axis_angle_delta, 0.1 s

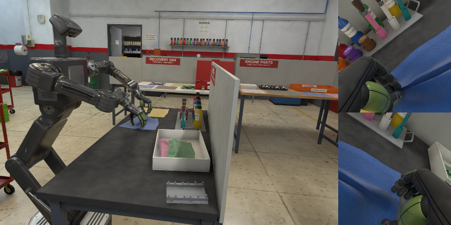R 406 169 32, 5 8 -100, 100 -4 5, 53, tips 15 13 124, 21 81 125, 4 81 125, -12 82 122, -27 84 110. L 407 372 52, 5 -10 -99, -100 3 -5, 1, tips 16 -41 123, 19 -58 126, 4 -57 125, -12 -51 122, -28 -53 109. Base. Camera 765 -1188 481, -12 96 -25, 99 13 4

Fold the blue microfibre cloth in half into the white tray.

right position: 0.0 0.0 0.0; gripper: 6.0; thumb: 0.0 -0.6 0.0; index: 0.0 0.6 0.0; middle: 0.0 0.5 0.0; ring: 0.0 0.5 0.0; little: 0.0 0.5 0.0
left position: 0.0 0.0 -0.1; rotation: -0.67 0.69 0.28 0.1; gripper: 0.0; thumb: 0.3 -2.5 -1.2; index: 0.1 2.0 -0.8; middle: 0.1 0.9 -0.4; ring: 0.0 0.0 0.0; little: 0.0 0.1 0.0
base: 0.0 0.0 0.0
